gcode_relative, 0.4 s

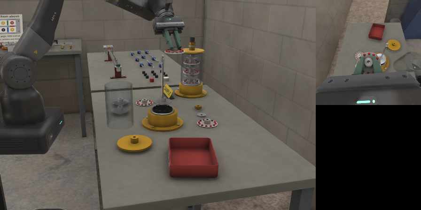R 617 89 278, 22 -68 -70, -95 -31 0, 23. Base. Camera 527 -1110 475, 2 94 -34, 100 -2 0

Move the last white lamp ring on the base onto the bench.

G91 G1 X11.4 Y20.9 Z-92.0 A0.0 B0.0 C0.0 S11.7
